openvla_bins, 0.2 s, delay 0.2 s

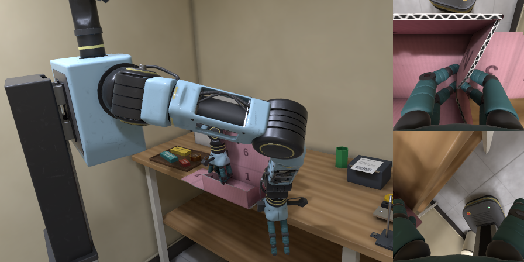R 244 302 983, 10 77 62, 1 63 -78, 112, tips 19 -93 114, 19 94 113, -19 94 113, -19 -87 118. L 100 206 1268, 10 95 30, -67 -16 72, 0, tips 17 8 129, 19 -5 129, -19 -4 129, -19 10 129. Base. Camera 1410, -10 -95 -31

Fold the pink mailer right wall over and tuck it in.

128 127 128 128 128 128 255 128 128 128 128 128 128 128 128 128 128 127 127 128 128 128 128 128 128 0 128 128 128 128 128 128 128 128 128 128 128 128 128 128 128
